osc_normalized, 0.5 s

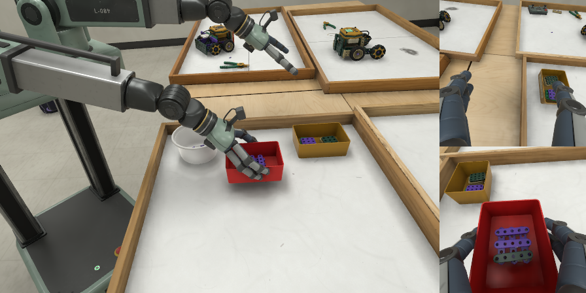R 669 329 63, 53 52 -67, 70 -71 0, 94, tips 0 -57 145, 12 54 147, -12 53 146. L 550 603 197, 51 56 -65, 74 -67 0, 126, tips 0 75 145, 12 -74 146, -12 -74 147. Camera 1048 -123 524, -61 53 -58, 70 71 -8

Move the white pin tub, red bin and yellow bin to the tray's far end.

[-0.296, 0.430, -0.062, 0.004, -0.008, -0.010, -0.25, 0.000, 0.000, 0.000, 0.000, 0.000, 0.000, 0.000, 0.000, 0.000, -0.001, 0.001, 0.000, 0.000, 0.000, 0.000, -1.00, 0.000, 0.000, 0.000, 0.000, 0.000, 0.000, 0.000, 0.000, 0.000]
